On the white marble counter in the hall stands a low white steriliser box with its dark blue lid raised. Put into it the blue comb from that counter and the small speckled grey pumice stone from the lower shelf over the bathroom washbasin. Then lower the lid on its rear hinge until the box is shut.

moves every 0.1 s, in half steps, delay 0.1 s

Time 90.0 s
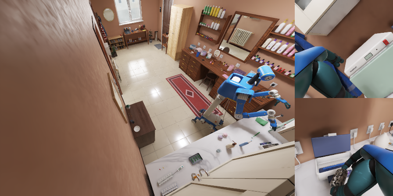C551 R888837373549580466442501419030t515515625i515575625m506545563e822852440 L954820448522584450466554577096t515512623i521394624m504394625e915856542

R464556393501538502500
R467560389501538502500
R472560389499538503500
R475556392499536503500 L499500503
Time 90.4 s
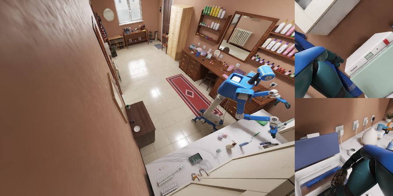C551 R880848352538581456422501437030t514515625i515575625m506545563e825850437 L954820448522584450466554577096t515512623i521394624m504394625e915856542

R479556395499536503500
R481550405501534502500
R487532440500524500500
R496512478
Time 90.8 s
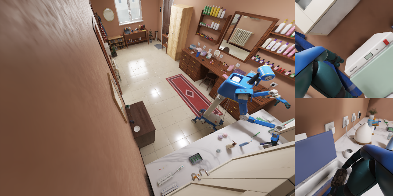C551 R875859330524582449409500458030t514515625i515575625m506545563e832842428 L954820448522584450466554577096t515512623i521394624m504394625e914856542

hold
hold
hold
hold
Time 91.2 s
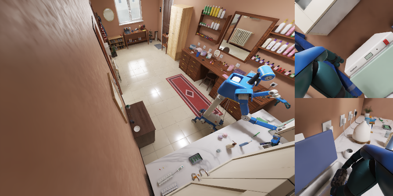C551 R874861327522582447408501462030t514515625i515575625m506545563e834840426 L954820448522584450466554577096t515512623i521394624m504394625e914856542

hold
R504500505
R505500506
hold
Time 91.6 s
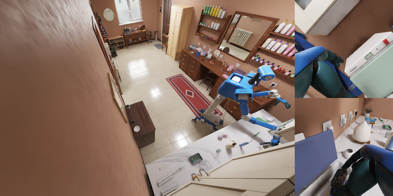C551 R875861327522582447408501462030t514515625i515575625m506545563e835840427 L954820448522584450466554577096t515512623i521394624m504394625e915856542

hold
hold
R501518488
R502538472499502503500
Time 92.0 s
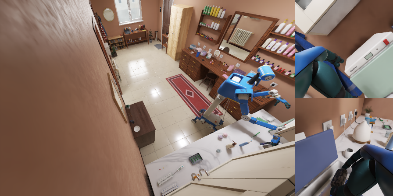C551 R875862326523582447408501462030t514515625i515575625m506545563e835840426 L954820448522584450466554577096t515512623i521394624m504394625e915856542

R501550464
R501550471
R499550480
R499548489
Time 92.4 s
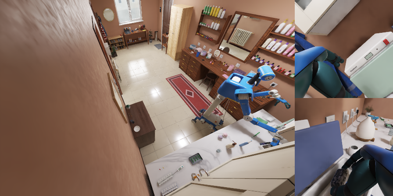C551 R876871320521582447407499463030t514515625i515575625m506545563e837837424 L954820448522584450466554577096t515512623i521394624m504394625e914856542

R498542496
R498536501
R498530505
R498522505
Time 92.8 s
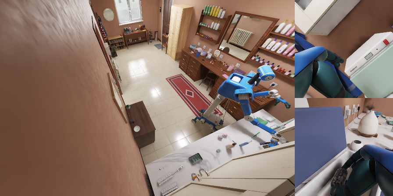C551 R876879318521582447407500463030t514515625i515575625m506545563e838835422 L954820448522584450466554577096t515512623i521394624m504394625e914856542

R498510505
hold
hold
R498500505
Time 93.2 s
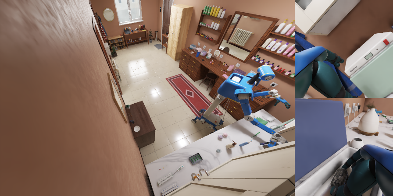C551 R876882318521582447407500463030t515515625i515575625m506545563e839835422 L954820448522584450466554577096t515512623i521394624m504394625e914856542

hold
Rt501507499i501493499
Rt500499500i500499500
Rt500498500i500502500
Rt500496500i500504500
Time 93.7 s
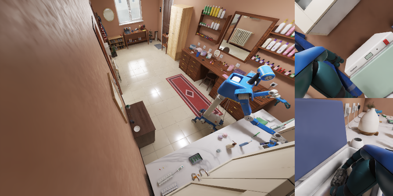C551 R876882318521582447407500463032t515514625i515576625m506545563e839835422 L954820448522584450466554577096t515512623i521394624m504394625e914856542

Rt500492500i500510500m500499503
Rt500494500m500500506
Rt500497500m500500506
Ri500501500m500500506
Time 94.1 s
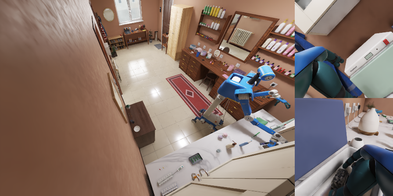C551 R876882318521582447407500463042t515507625i515584626m507544566e839835422 L954820448522584450466554577096t515512623i521394624m504394625e914856542

Rt500501500m500499505
Rm500499504
R498494505
R498488505
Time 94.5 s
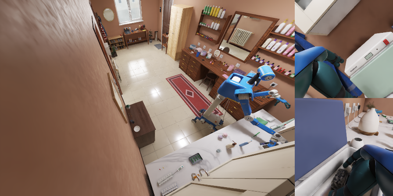C551 R876882318521582447407500463042t515508625i515586625m506543573e839835422 L954820448522584450466554577096t515512623i521394624m504394625e914856542

R499468507
R499436512
R499414516
R497408517e497488484
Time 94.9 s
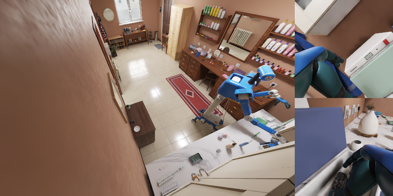C551 R876876318521582447407500463042t515508625i515585625m506543574e838836423 L954820448522584450466554577096t515512623i521394624m504394625e914856542

R499418512498494505500e494484478
R504428503498480514500
R507436492498464523500
R510440484498450528500
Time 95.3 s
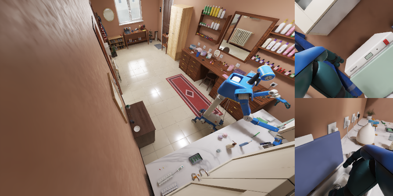C551 R876860320521582447409496458042t515508625i515585625m506543574e835836422 L954820448522584450466554577096t515512623i521394624m504394625e914856542

R510444480498444532500
R510452480496442533500
R512456479496442533500
R512458479496442533500
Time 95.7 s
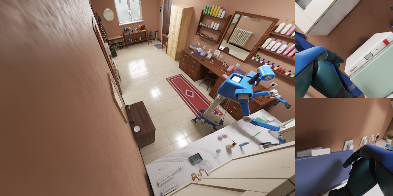C551 R878850316521586454432479430042t515508625i515585625m506543574e829835418 L954820448522584450466554577096t515512623i521394624m504394625e914856542

R515456480496442533500
R513456481497440535500
R513456481496442533500e466454456
R512458479496442533500e470448455
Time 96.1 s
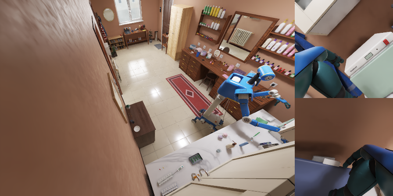C551 R881842311518590459469466411042t515508625i515585625m506543574e822831413 L954820448522584450466554577096t515512623i521394624m504394625e914856542

R512458479498442532500
R513458481498442534500
R511464486497454526500
R506480493498474514500
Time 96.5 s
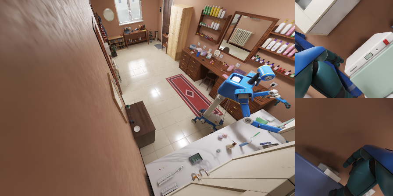C551 R883834306511592464518462409042t515508625i515585625m506543574e815820404 L954820448522584450466554577096t515512623i521394624m504394625e915856542

hold
hold
hold
hold
hold
